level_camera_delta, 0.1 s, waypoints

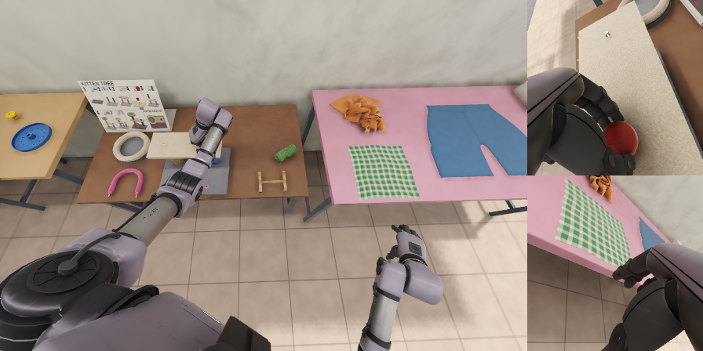R 490 712 31, 24 97 5, 43 -15 89, 96, tips 15 -12 123, 26 105 124, 5 106 125, -16 106 122, -40 102 103. L -286 720 500, 15 98 11, 95 -17 27, 35, tips 16 -23 124, 23 -73 125, 5 -73 125, -11 -40 63, -27 -38 57. Base. Head 28 67. Camera 1629, 0 92 40, 100 0 0

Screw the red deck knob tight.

R500500500t500500500i500500500m500500500r500500500l500500500 L500500501500549499485t500487497i499507499m500507498r500500498l500500498 B500500500
